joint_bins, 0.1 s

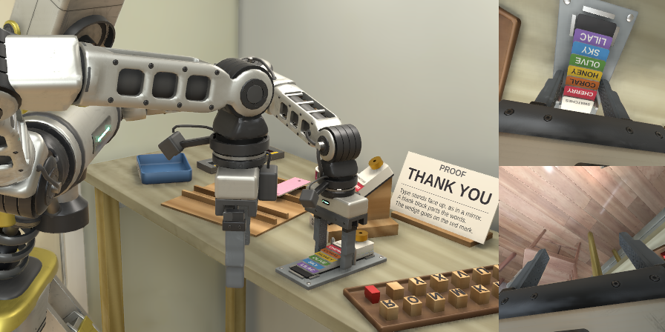R joints -10 129 21 115 -52 80 -147, 351 -306 205, 0 0 -100, 0 100 0, 110. L joints 95 25 -103 84 -84 79 -81, 492 98 22, 0 0 -100, -65 76 0, 56. Torso joints 310. Base. Camera 411 -1167 608, -5 95 -32, 100 6 1

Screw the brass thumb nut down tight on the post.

128 128 128 128 128 128 128 255 134 129 132 128 133 135 127 129 128 128 128 128
